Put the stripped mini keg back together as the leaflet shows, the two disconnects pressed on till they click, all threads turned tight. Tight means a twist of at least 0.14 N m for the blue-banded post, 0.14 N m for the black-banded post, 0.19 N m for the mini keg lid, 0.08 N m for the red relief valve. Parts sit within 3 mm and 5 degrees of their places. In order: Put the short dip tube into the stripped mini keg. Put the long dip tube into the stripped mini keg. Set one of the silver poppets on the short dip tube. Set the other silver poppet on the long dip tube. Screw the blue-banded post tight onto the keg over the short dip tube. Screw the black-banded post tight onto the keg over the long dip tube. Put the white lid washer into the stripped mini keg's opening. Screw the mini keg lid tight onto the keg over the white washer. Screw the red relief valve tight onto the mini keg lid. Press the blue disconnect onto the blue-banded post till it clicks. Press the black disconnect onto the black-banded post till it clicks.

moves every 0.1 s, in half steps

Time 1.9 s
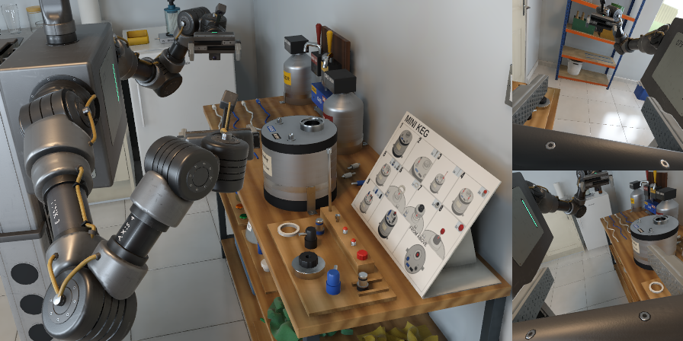C527 R482604500489518598599502511110e441631411 L474602620507511401401493492110e423639702

hold
R500494500 L500494500
R500480500e500482500 L500480500e500482500
R500464500e500464500 L500464500e500464500
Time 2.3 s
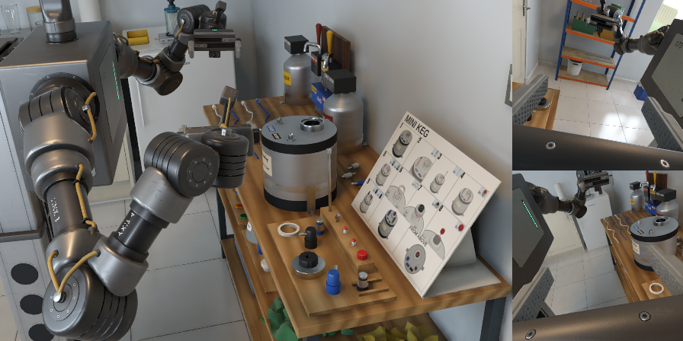C527 R482601500489517598599502511110e441630411 L474599620507511401401493492110e424637702

R498452500e500454500 L498452500e500454500
R498450500e502452498 L498448500e504452501
R500452500e502454498 L500452500e502454500
R500462500e500460500 L500462500e498460500
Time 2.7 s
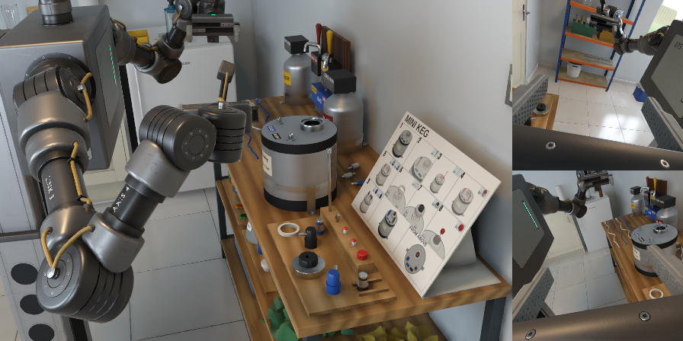C527 R482592500489518598599502511110e441620411 L474590620507511401401493492110e424627702

R500476500e496470501 L500478500e492470498
hold
hold
hold
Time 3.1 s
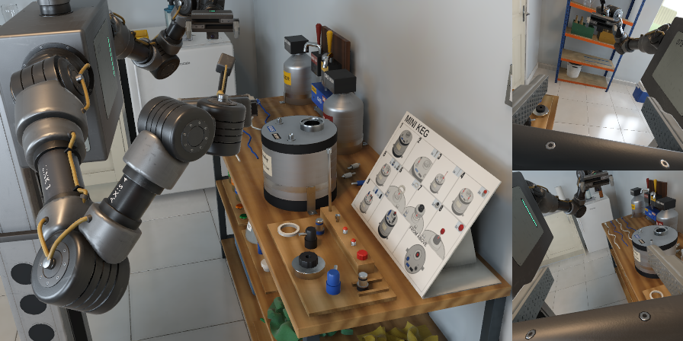C527 R482589500489518598599502511110e441616411 L474588620507511401401493492110e423624702

hold
hold
B500500504
B501500515
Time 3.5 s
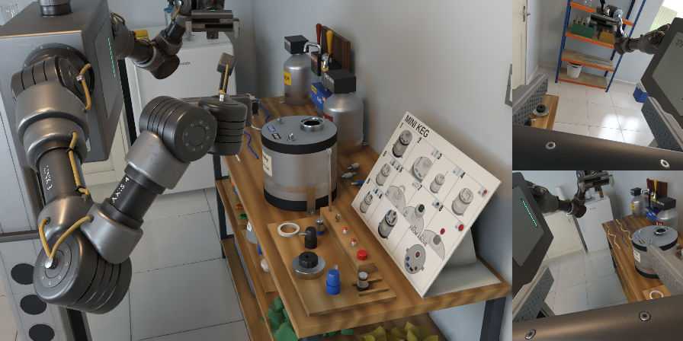C527 R483589500488518598599502512110e441616411 L473587620508511401401493492110e423624702

B503500531
R501500504 L501500504 B504500547
R503500507 L501500506 B505500559
B505500567
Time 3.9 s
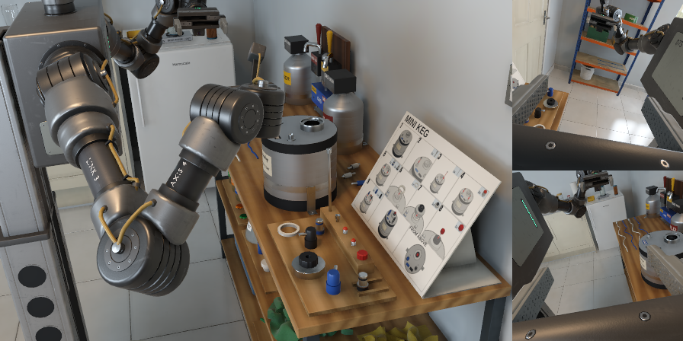C527 R492589515474518595597502526110e460616419 L465587633522511403403493477110e406624705

B506500571
B506500570
R500500500 B505500564
B504500556
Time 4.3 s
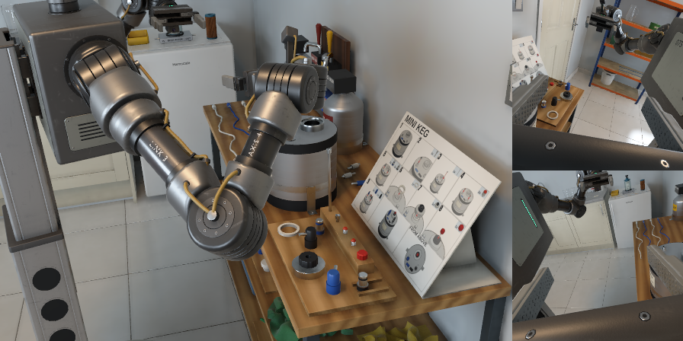C527 R500589538456518588589502545110e489616438 L450587648541511409409493458110e377624707

B504500544
B503500530
R501498496 B501500513
R501500494 L503500497
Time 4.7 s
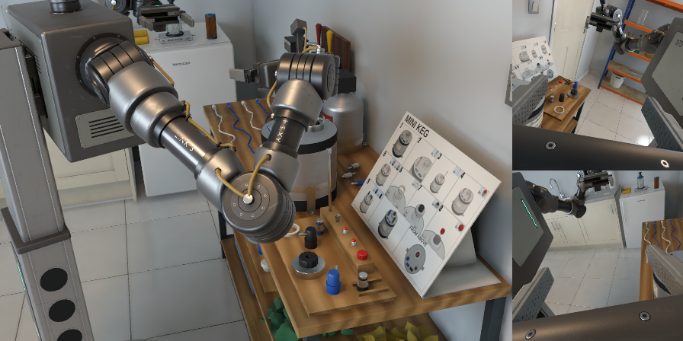C527 R502589547449518584586502551110e501616448 L444587653548511413413493452110e364624705

hold
hold
hold
hold
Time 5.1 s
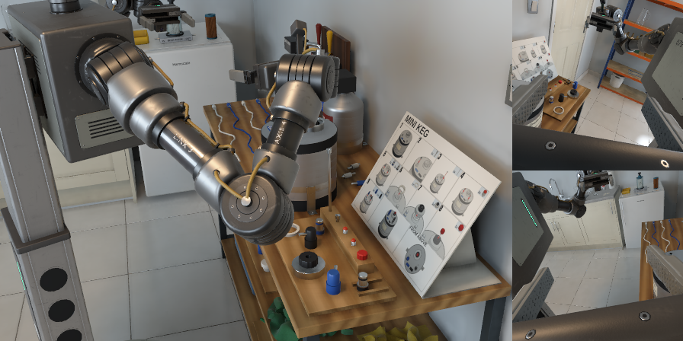C527 R502589546450518585586502551110e500616448 L444587652547511413413493452110e364624705

hold
R500500502
R499502504498500502500
R500504510495500505500
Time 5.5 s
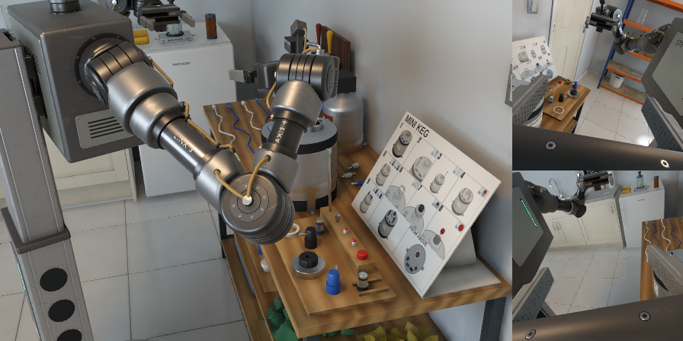C527 R501590546449518584586503551110e501616448 L444587652547511413413493452110e364624705

R499506516490500506500
R497510522488502508500
R496512526488502508500
R495514530486502509500
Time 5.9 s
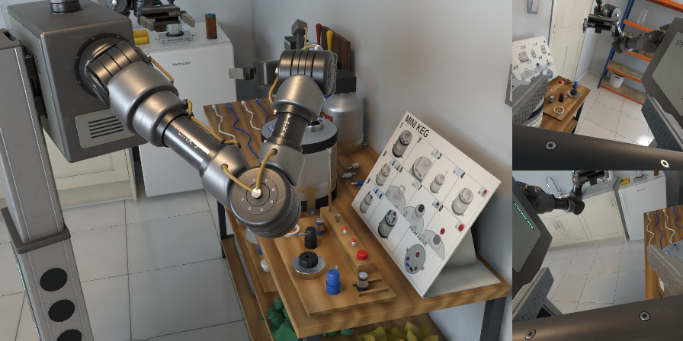C527 R501592551449522583586512550110e504615450 L444587652547511413413493452110e364624705

R495514534481502510500
R494516536479502512500
R494520538477504511500e531480527
R493522539475506511500e530474523
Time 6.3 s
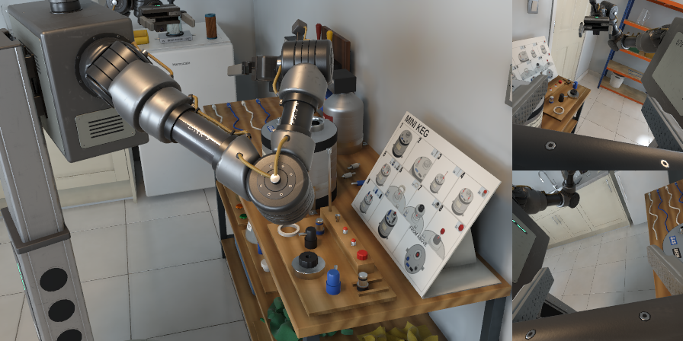C527 R500596559448531580585527545110e510613456 L444587652547511413413493452110e364624705

R493524539471508510500e533472528
R494528538469508510500e534468530
R494530538467510509500e534464532
R497534534466514507500e532456530
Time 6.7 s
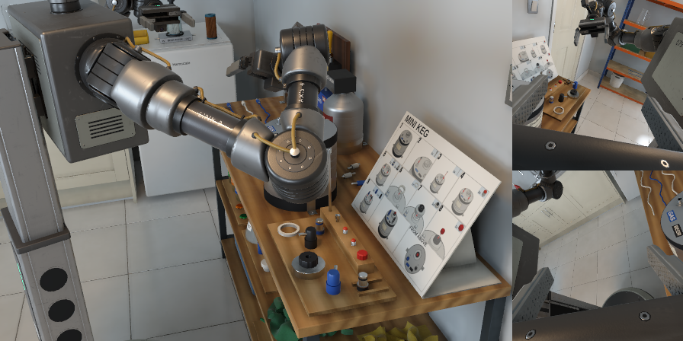C527 R498602567451545575585542531110e517606463 L444587652547511413413493452110e364624705

R497534530464516504500e531448527
R503536525465520502500e530446529
R506538520465522500500e527446528
R511538515464526498500e525438528
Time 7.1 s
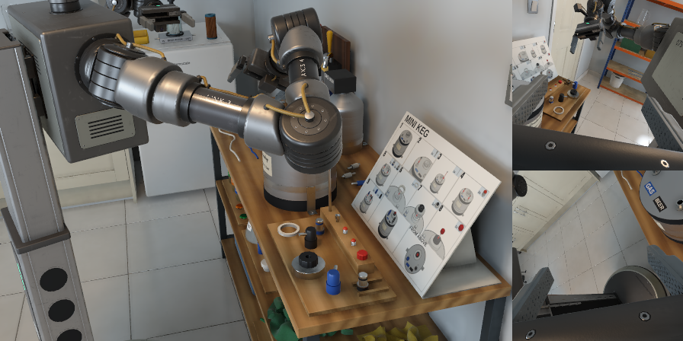C527 R499610572460563567587549506110e524595469 L444587652547511413413493452110e364624705

R519538508464528496500e521432525
R527536500466532495500e518430520
R532534493467534493500e510428519
R538532484470536489500e507426516 Le500500500
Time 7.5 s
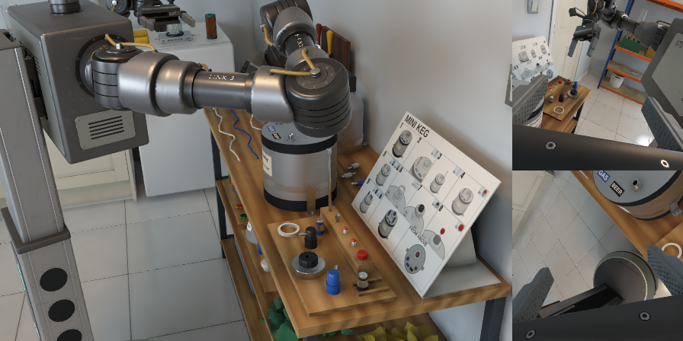C527 R505617572478579557587543474110e527581474 L444588652547511413413493452110e365624705

R546528477472538488500e501426513
R552522470474540486500e498426510
R555518463477542485500e494430509
R558510460479542483500e491428504
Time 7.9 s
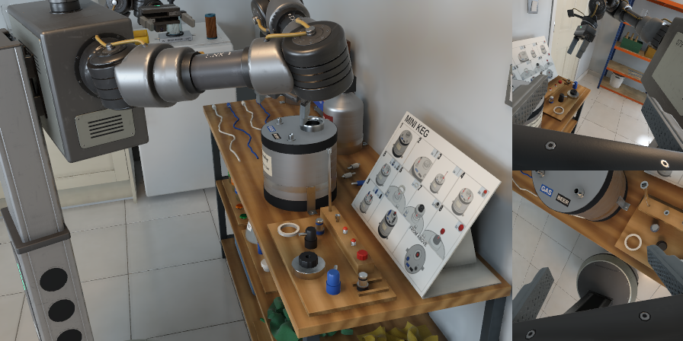C527 R516621566502589545577527443110e527566475 L444587652547511413413493452110e364624705

R559504454483542482500e486432499
R558498449486540480500e482434496
R559492445488540481500e481438494
R557488445492538482500e477442493
